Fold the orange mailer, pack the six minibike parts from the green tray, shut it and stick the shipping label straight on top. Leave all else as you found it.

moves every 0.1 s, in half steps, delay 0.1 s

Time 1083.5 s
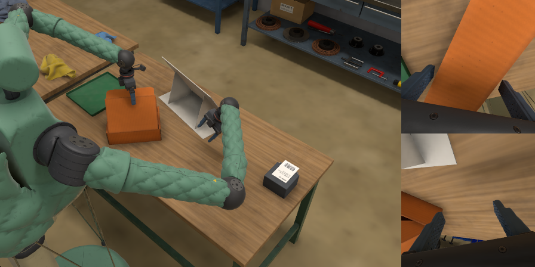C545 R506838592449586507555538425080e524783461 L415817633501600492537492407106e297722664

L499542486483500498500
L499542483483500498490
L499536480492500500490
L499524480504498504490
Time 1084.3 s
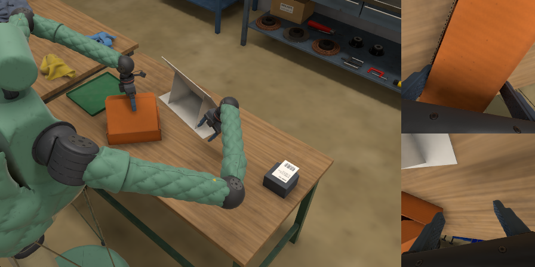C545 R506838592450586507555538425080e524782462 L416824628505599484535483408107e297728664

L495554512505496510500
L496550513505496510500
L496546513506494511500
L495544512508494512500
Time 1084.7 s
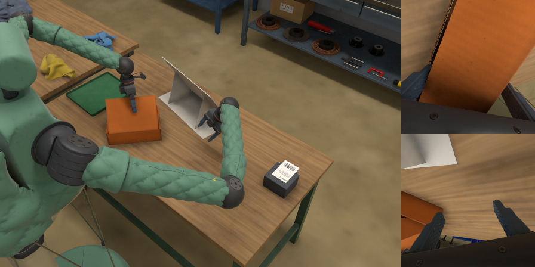C545 R506838592450586507555538425080e524782462 L416830630508596473533472410108e295732664

L495544514512496514500
L494544516513494515500
L495536512518494516490
L495530509523494516490
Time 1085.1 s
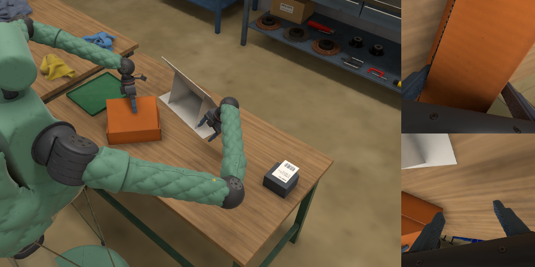C545 R506838592450586507555538425080e524782462 L416834631509593464532463413110e294736663

L495526506528494517490
hold
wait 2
L493514510
L492500512526494519510
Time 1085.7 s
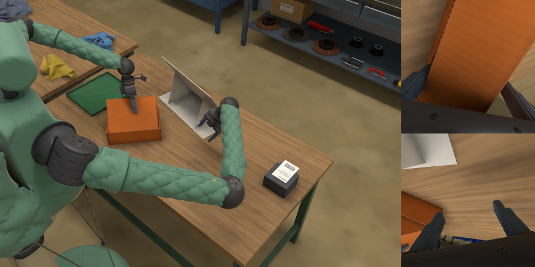C545 R506838592450586507555538425080e524782462 L416834632510593464532463413110e293737663

L494484513528494517500e539468508
L492470509529494516500e536460508
L495452506529496513500
L494436503524496509500
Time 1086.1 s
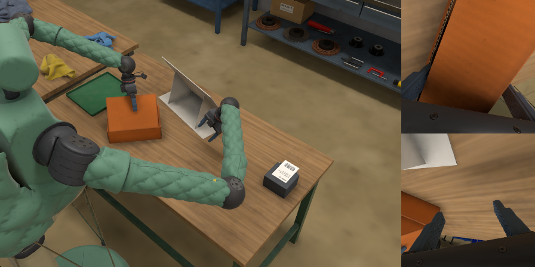C545 R506839592449586507555538425080e524783462 L416830633506596471535471411110e295732664

L497428500519498506500
L497430497516500504500
L499432499514500502500e517466502
L500436500513500504500e517464502
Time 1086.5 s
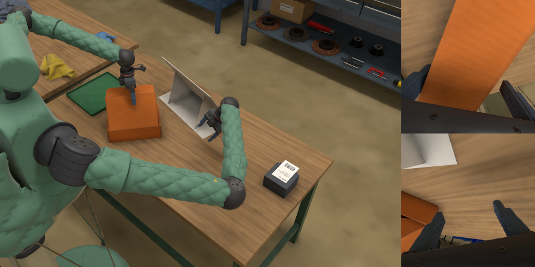C545 R506838592450586507555538425080e524782461 L415817634502599484537484408110e294725664

L500436500511498502500e518466501
L500448497510500501500
L499464499
L498484496501500501500
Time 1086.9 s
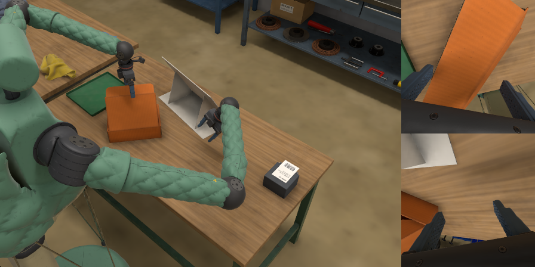C545 R506838592449586507555538425080e524783462 L415805634501600493537493408110e294717664

hold
hold
L496492516500500500485
L494488527
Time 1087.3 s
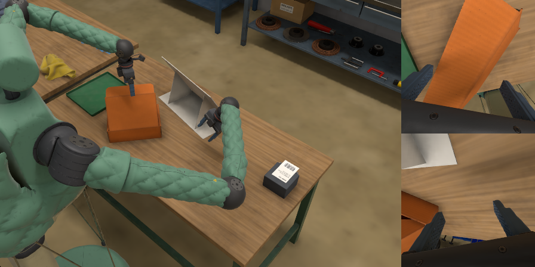C545 R506838592450586507555538425080e524782462 L415803634501600493537493408110e295716664

L494504522
L496528510
L499542501
L500542497500500500493
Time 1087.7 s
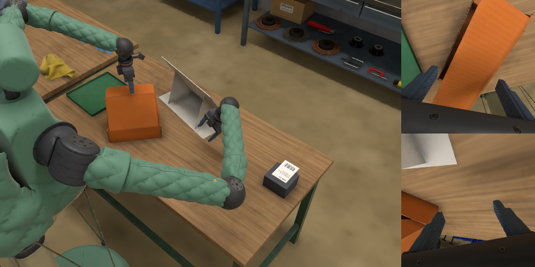C545 R506838592450586507555538425080e524782461 L414803638501600493537493408095e293717664

L501536493e524516503
Re496502516 L499532489501500499515
L501534487
L501538484499500499514
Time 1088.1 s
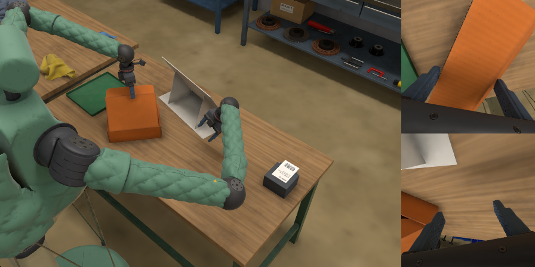C545 R506839592449586506555538425080e524783462 L414813638501600493537493407090e295720664

L499544483486500498500
L501538482473500497500
L500538479477500498500
L502538474490500499490
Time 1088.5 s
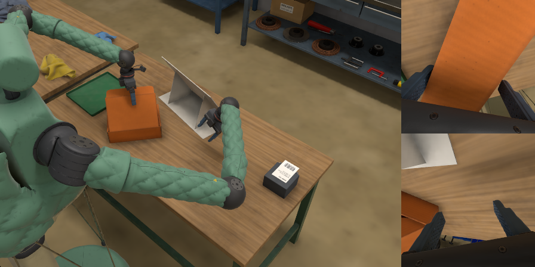C545 R506838592449586507555538425080e524782462 L415821635502599483537483409104e295725664

L502530472
L502522474511498502490
L499516480526498507490
L499508489536496511490
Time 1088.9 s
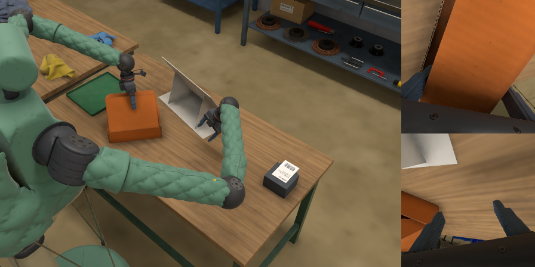C545 R506838592450586507555538425080e524782462 L416825630505597476535476410102e295729664

L497518500527496509490
L495538509512496505500
L491546516505496507490
L492540515502496507490
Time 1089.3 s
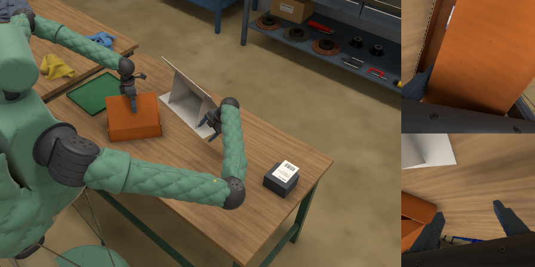C545 R506838592449586507555538425080e524782462 L416826627505599484535484408098e297730664

L492542515502496507490e531516501
L492546517503496508490e530512503
L492548517508494510490
L491550519512494511490
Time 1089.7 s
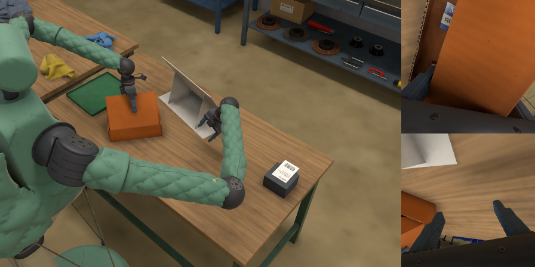C545 R506838592450586507555538425080e524782462 L416831629507595471533470411094e295733664

L492540512516494512490
L493518507517494511490
hold
L496498499512498505497
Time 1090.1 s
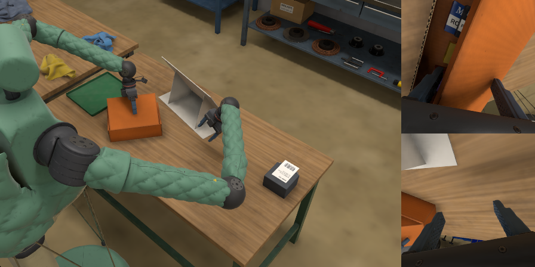C545 R506839592449586506555538425080e524783462 L416837632505596471536471411078e296735664

hold
hold
L497500500503500503526
L496488502
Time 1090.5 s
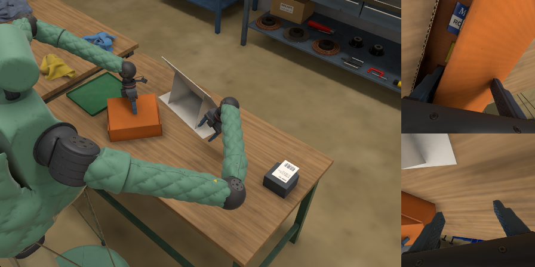C545 R506838592450586507555538425080e524782461 L415837632505597474537475410077e297734664

L496474504503500503533
L497456503506498503500
L499444501507498501500
L500436500509498502500e509470502
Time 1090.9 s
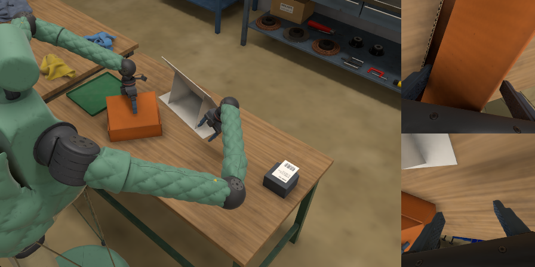C545 R506838592449586507555538425080e524782462 L415832633503597476537476410110e296732664

L499430499510496504500e511466502
L500428497511496502500e509464502
L500430500511496502500
L500428500511496502500
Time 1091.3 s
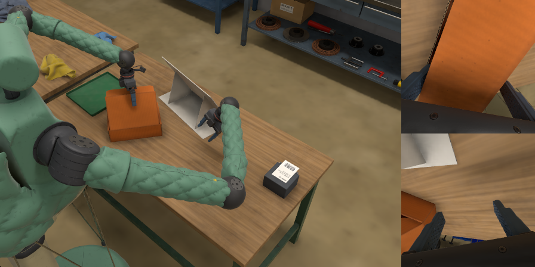C545 R506838592449586507555538425080e524782462 L415819633503599483540484410110e295724664

L499426499511496502500
L499430499510498501500
L499440499507498501500e514470499
L500462497504498501500e516480501
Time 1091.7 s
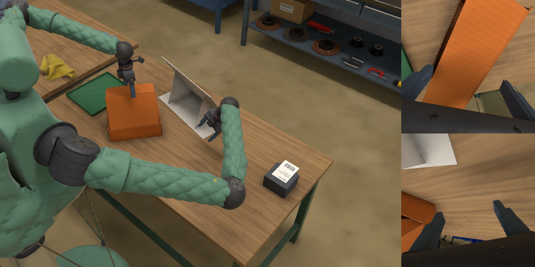C545 R506838592449586507555538425080e524782462 L415804634502600491542491410110e294718664

L500484497
hold
hold
L498498509500500500492
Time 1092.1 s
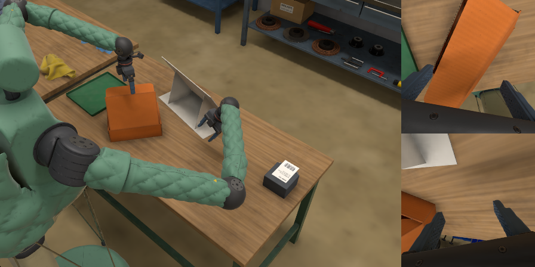C545 R506838592449586507555538425080e524782462 L415800633501600493543493410110e294715664

L497500519
L498516514
L499532504
L500542497
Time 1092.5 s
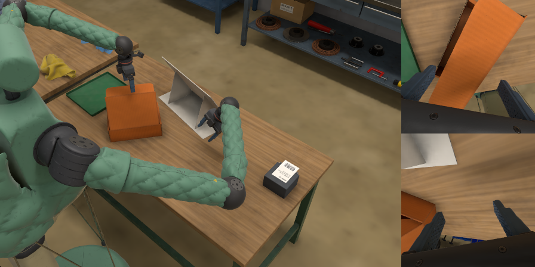C545 R506838592450586507555538425080e524782461 L415801636502600493543493410102e293715664

L500538497500500500492
L500534497
L499532499501500499507e519512503
L497534500
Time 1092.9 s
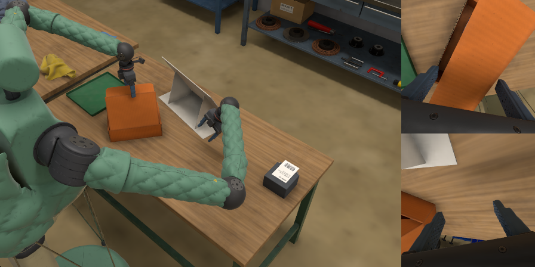C545 R506838592449586507555538425080e524782462 L415809636501600493543493410094e294720664

L496538502499500499510
L497544500493500499500
L500540500489500498500
L500542497486500498500
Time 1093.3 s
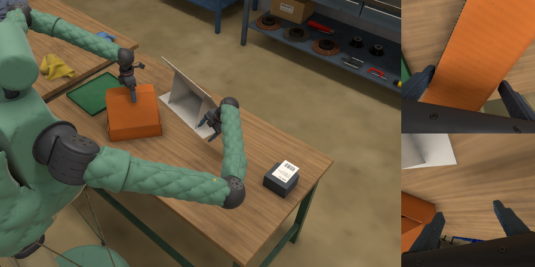C545 R506838592450586507555538425080e524782462 L414817637502600492543492410104e295723664

L498544493486500498489
L498540490
L499528489503498503490
L499516489520496508490e544496505
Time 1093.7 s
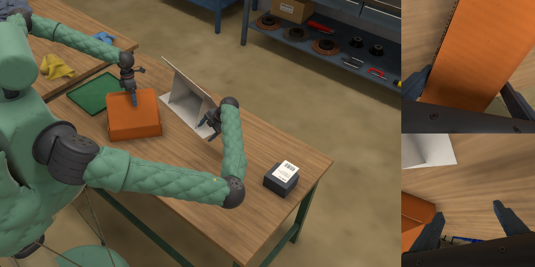C545 R506838592450586507555538425080e524781462 L415825636506597478540478411106e293729664

L501510490535496513490e557478509
L499524499529496513490
L496544507517496511490
L495550514509494511500
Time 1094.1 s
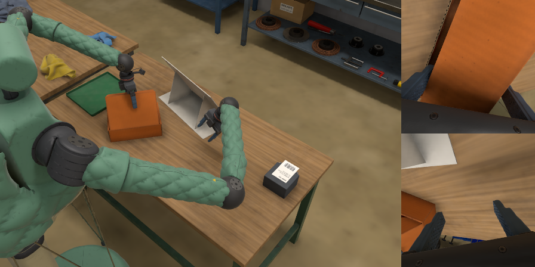C545 R506838592449586507555538425080e524782462 L415825633507599484540483410105e295727664

L492548517506494511500
L491546519505494513500
L494538513503496508478
L493526510500496506500
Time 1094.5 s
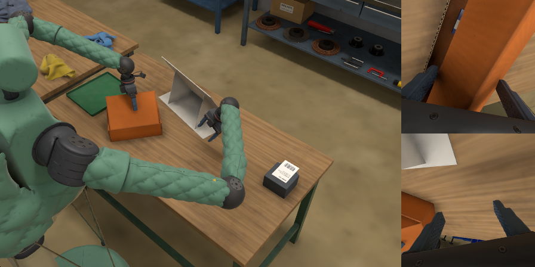C545 R506838592449586507555538425080e524782462 L415832635507597479540478411097e295732664

L493514510499498504500
L495506506500498503500
L497502503
hold
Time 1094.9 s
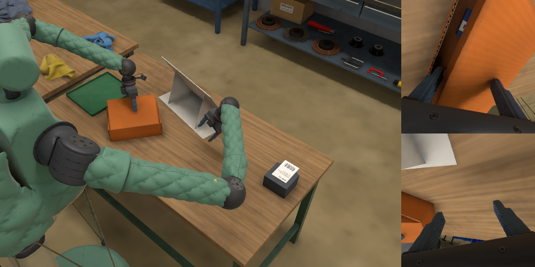C545 R506838592450586507555538425080e524782461 L415837638505597475541475412077e295734664

hold
hold
L499496499500500500500
hold
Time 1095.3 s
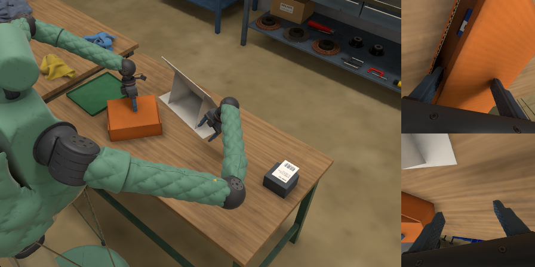C545 R506838592449586507555538425080e524782462 L415837638505597476542476412077e295734664

hold
hold
hold
L499502499514498502515
L497504500527496506530
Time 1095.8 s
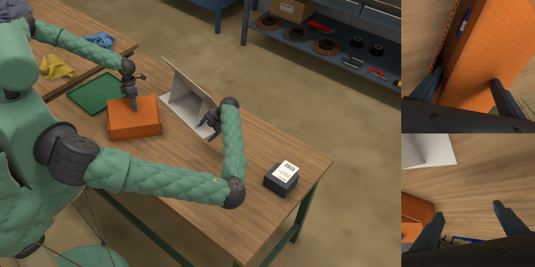C545 R506838592450586507555538425080e524782462 L414837638505597475541476412077e295734664

L496506502534496510500
L497506503534496510504
L497512506534498507500
L498516509531498507500
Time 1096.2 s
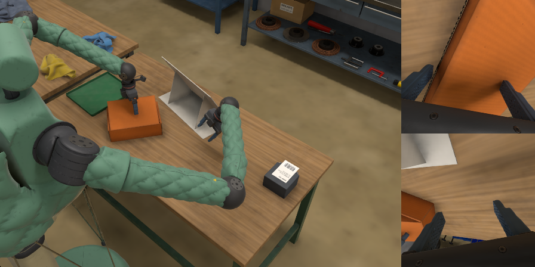C545 R506838592450586507555538425080e524782462 L414838639501600496544496410110e300732664

L497516506524500506500e545498504
L497514503514500505500
L497508500
hold
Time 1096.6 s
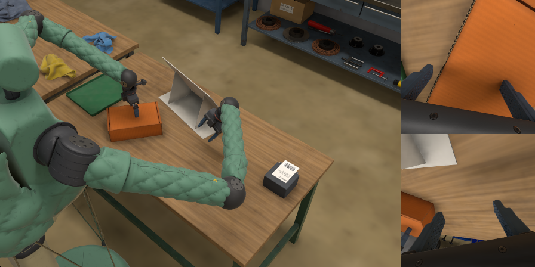C545 R506838592449586507555538425080e524782462 L414841640498599513545513411110e306731665

hold
R499466499 L497470500
R499436499 L497434500
R499420499 L499402499e492460500
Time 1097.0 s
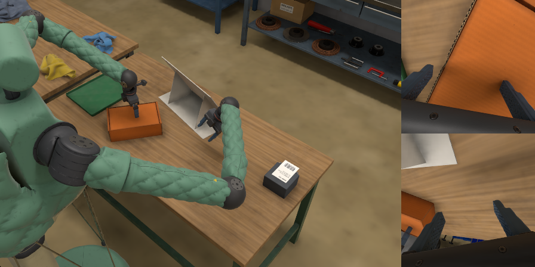C545 R506836592449586507555538425080e525782461 L414840640497599513545513411110e306730665

R496434496e502490515 L498396496e490454499
R497456497e504488517 L497404497e493458499
L499422499e499470499
L501456499500500500500
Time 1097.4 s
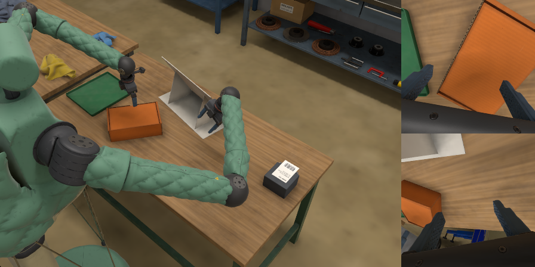C545 R506823592450586507555538425080e527777461 L413820640497599514545514411110e301720665

hold
hold
hold
hold
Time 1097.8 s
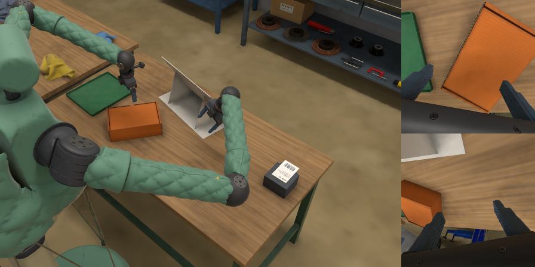C545 R506823592449586507555538425080e527777461 L414815640497599514544514411110e300718665

hold
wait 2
L499498499
hold
hold
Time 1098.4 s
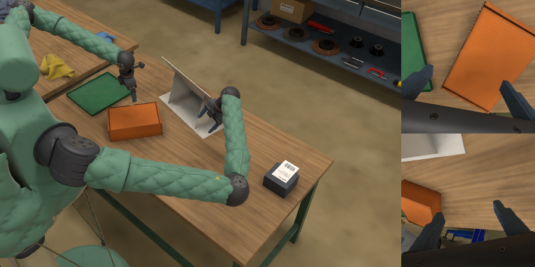C545 R506823592450586507555538425080e527777461 L414815640497599514545514411110e300718665

B500499499
R499496499 B501494498
B502488496
B503481494
B504475491
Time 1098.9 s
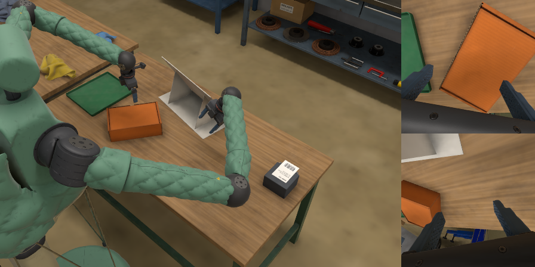C545 R508823590450586507554538425080e529777459 L416815639498599514544513411110e303718663

B505468488
B506463486
B507458485
B508453483
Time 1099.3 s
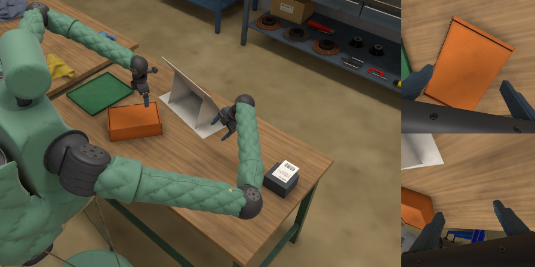C545 R521823579450586508552538424080e539777446 L430815631498599514542514410110e320718658

B508448481
B508444479
B509441478
B509439477
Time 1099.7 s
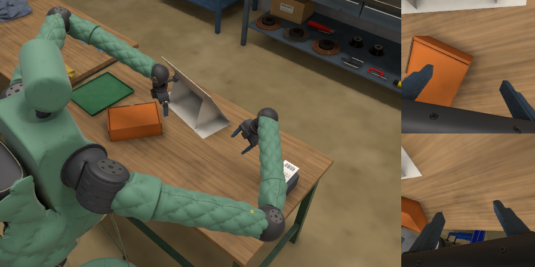C545 R546823555450586511548538421080e555777423 L459815612499599514536513408110e348718647

B510436476
B510436476
B510433476
B510434476
